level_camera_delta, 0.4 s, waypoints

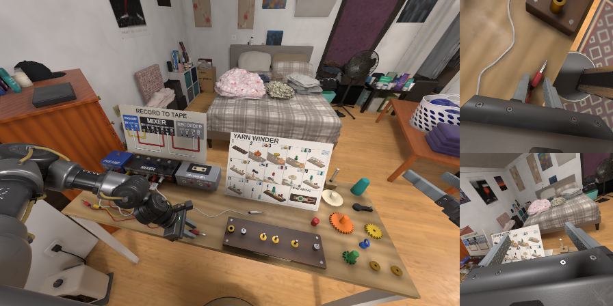R 472 290 243, -11 7 99, 98 18 10, 110. L -145 640 265, 48 88 3, 6 0 -100, 28. Base. Camera 1439, 0 66 75, 100 0 0

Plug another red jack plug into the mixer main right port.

R500500500500500500500 L502503500500500500472 B500500500
